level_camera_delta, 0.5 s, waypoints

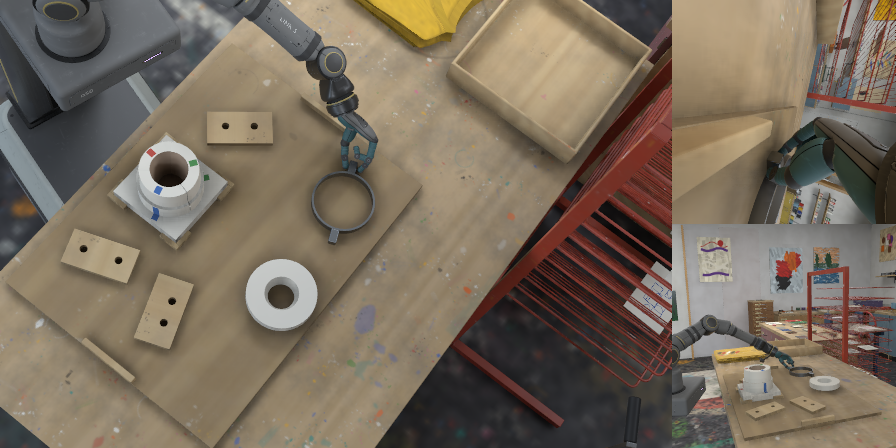R 251 1821 770, -18 66 -73, 97 0 -25, 8, tips 13 25 105, 13 56 105, 5 37 62. Base. Camera 1847, 11 94 33, 99 -12 0

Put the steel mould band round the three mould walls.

R500500500500500500492t502519493i503481493m500500498 B500500500
